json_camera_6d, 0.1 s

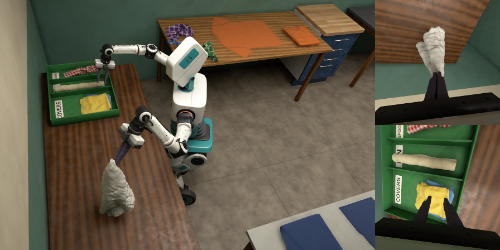R -613 -312 2103, -34 70 62, 87 -1 49, 40. L -322 163 1355, -51 81 29, 61 58 -55, 2. Base. Camera 1606, 12 -66 -74
{"right": {"position": [-0.613, -0.312, 2.103], "rotation": [-0.348, -0.709, 0.613, 0.872, -0.006, 0.489], "gripper": 0.040}, "left": {"position": [-0.322, 0.163, 1.355], "rotation": [0.610, 0.106, 0.785, 0.605, 0.578, -0.548], "gripper": 0.002}, "base": [0.000, 0.000, 0.000]}

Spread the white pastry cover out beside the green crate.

{"right": {"position": [-0.613, -0.312, 2.103], "rotation": [-0.348, -0.709, 0.613, 0.872, -0.006, 0.489], "gripper": 0.040}, "left": {"position": [-0.322, 0.163, 1.355], "rotation": [0.609, 0.105, 0.786, 0.606, 0.577, -0.547], "gripper": 0.001}, "base": [0.000, 0.000, 0.000]}
